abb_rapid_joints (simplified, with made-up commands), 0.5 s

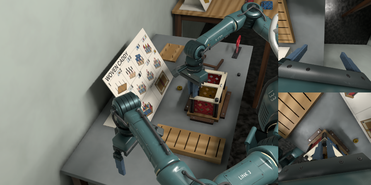R joints 110 24 -105 99 -72 82 0, 436 -60 125, -1 0 -100, 95 -32 -1, 14. L joints 130 70 -113 98 105 -103 27, 417 398 214, 0 0 -100, 0 100 0, 110. Torso joints 280. Base. Camera 31 855 954, 46 -62 -63, -83 -55 -8
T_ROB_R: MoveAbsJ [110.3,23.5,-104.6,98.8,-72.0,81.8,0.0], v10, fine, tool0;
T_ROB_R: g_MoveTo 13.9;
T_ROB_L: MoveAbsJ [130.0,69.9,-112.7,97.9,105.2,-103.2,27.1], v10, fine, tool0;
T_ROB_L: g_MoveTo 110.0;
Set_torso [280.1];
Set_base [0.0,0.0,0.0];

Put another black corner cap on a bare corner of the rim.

T_ROB_R: MoveAbsJ [109.6,23.5,-105.0,99.0,-72.7,81.1,0.2], v20, fine, tool0;
T_ROB_R: g_MoveTo 0.0;
